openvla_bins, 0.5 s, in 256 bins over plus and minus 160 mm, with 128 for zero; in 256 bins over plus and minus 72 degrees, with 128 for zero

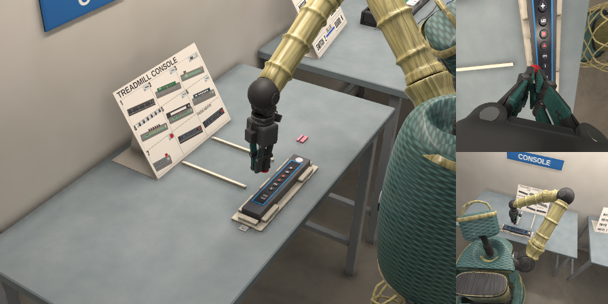R 94 35 1784, -1 82 57, 56 47 -68, 5. Base. Camera 1171, 0 -82 -57

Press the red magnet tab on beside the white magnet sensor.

195 102 186 128 100 109 1 128 128 128
